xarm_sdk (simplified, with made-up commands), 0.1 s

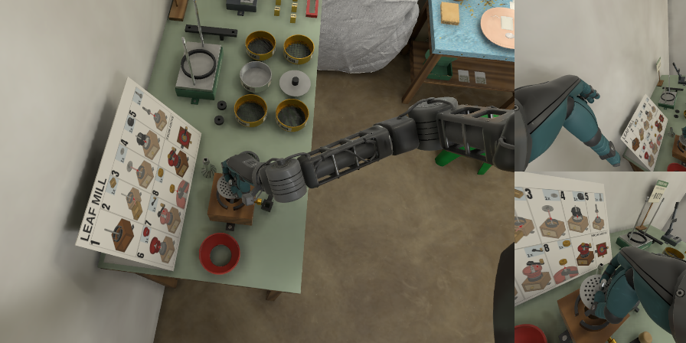R 539 -306 143, 31 21 -93, 58 -81 1, 6, tips 18 31 106, 18 60 108, 6 45 65, -10 42 58. L 650 40 703, 3 -33 -94, -77 60 -23, 96, tips 15 12 123, 21 -106 124, 4 -106 125, -13 -107 122. Camera 439 7 1022, 4 -38 -92, -99 -12 1
right.set_servo_cartesian([539.2, -306.0, 143.1, 179.3, -21.7, 35.9])
right.set_gripper_position(53)
right.move_thumb(17.6, 31.3, 106.0)
right.move_index(18.4, 59.9, 107.6)
right.move_middle(6.2, 44.7, 65.0)
right.move_ring(-9.9, 41.9, 57.9)
left.set_servo_cartesian([650.3, 40.2, 703.0, -166.3, -13.6, -131.3])
left.set_gripper_position(850)
left.move_thumb(15.0, 12.0, 123.1)
left.move_index(21.1, -105.6, 124.2)
left.move_middle(4.0, -106.2, 125.3)
left.move_ring(-12.6, -106.9, 121.5)

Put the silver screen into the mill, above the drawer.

right.set_servo_cartesian([538.7, -306.8, 123.1, 179.3, -21.7, 35.9])
right.set_gripper_position(28)
right.move_thumb(17.1, 32.4, 105.2)
right.move_index(19.0, 56.4, 105.8)
right.move_middle(6.2, 44.7, 65.1)
right.move_ring(-10.0, 41.9, 58.0)
left.set_servo_cartesian([650.4, 40.3, 702.8, -166.3, -13.6, -131.3])
